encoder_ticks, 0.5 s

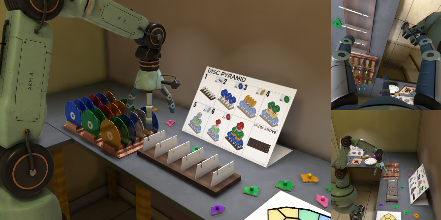R joints 76 9 105 10 63 -170, 111 -414 236, 0 0 -100, 0 100 0, 142, tips 0 -82 147, 71 41 147, -71 41 147. Torso joints 257. Base. Camera -821 85 687, 79 -47 -38, -51 -86 1
2911,2153,3247,2157,2770,113,142,0,-82,147,71,41,147,-71,41,147,257,0,0,2048

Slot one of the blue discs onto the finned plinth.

2912,2154,3247,2157,2771,113,142,0,-82,147,71,41,147,-71,41,147,257,86,-76,2048
